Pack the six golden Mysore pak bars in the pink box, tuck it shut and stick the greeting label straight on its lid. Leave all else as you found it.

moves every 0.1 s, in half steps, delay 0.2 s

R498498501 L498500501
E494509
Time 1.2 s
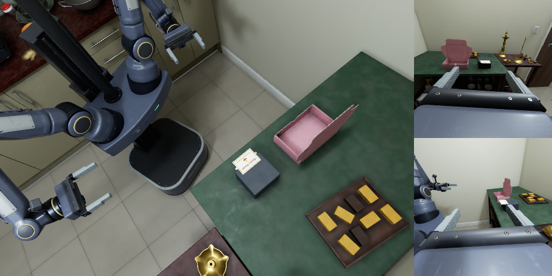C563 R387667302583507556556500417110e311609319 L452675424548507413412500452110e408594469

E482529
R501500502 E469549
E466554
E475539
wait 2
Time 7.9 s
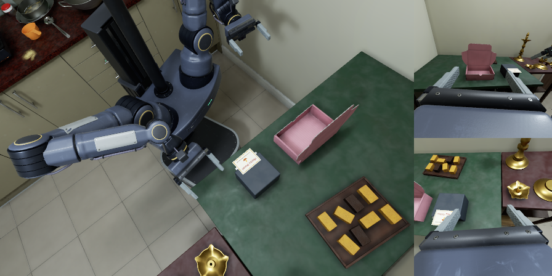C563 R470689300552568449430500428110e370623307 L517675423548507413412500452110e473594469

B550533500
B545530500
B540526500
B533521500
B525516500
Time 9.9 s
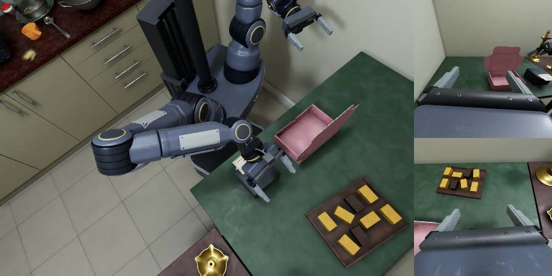C563 R522692295548572450427501431109e424622303 L567675419543515411410502457110e516593466

R579546444513514510463e597560446 L538504461527520508500
R582552452511514509500e604564456 L538506461528520509500
R580554465506514506500e598562467 L538506464528520509500
R577554476503512503500e592558478 L538504464528520506500
R561544486501508501500e570548486 L538504464528520506500
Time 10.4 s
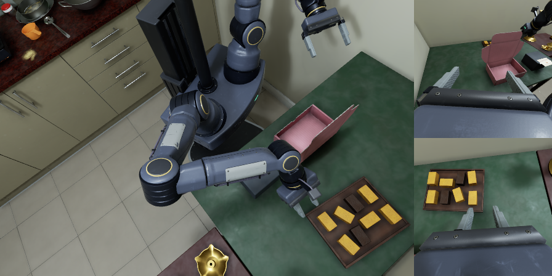C563 R543704279533583454419500442043e450636288 L578677408523541412403503476110e514593467

R540528492500506500500 L536504465527518508500
R517512498 L527502474520514506500
L519500482514510503500
L509500492
hold
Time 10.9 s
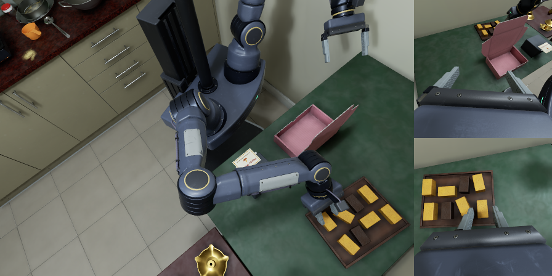C563 R557714275528584453415499448043e466646285 L587679398506562421400501493110e526597472

L496500501500500500500
hold
L499498501
hold
hold
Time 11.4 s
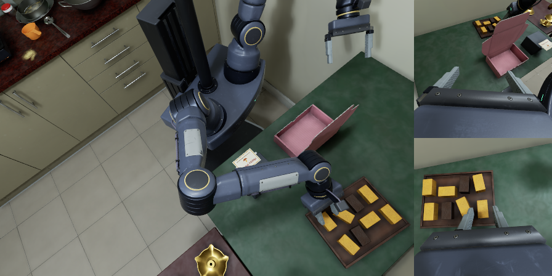C563 R557714275528584453415500448043e466646285 L589679397504564423400500495110e528597472

R497496503
hold
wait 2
R502514496
R506530489
R507538487
